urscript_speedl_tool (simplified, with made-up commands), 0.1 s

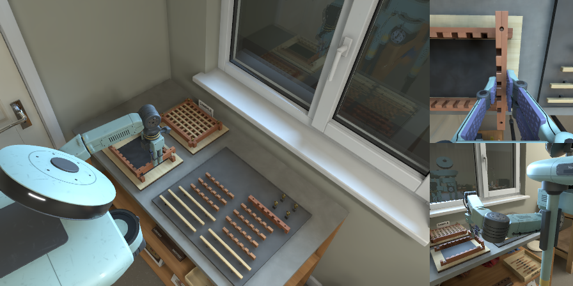R -205 1164 939, 0 100 0, 70 0 -72, 15. Base. Camera 1250, 3 75 66, 100 -4 0

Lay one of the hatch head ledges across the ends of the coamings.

speedl(in_tool([0.001, 0.003, 0.007, 0.00, 0.00, 0.00]), a=5)
rq_move(254)
set_base([0.000, 0.000, 0.00])
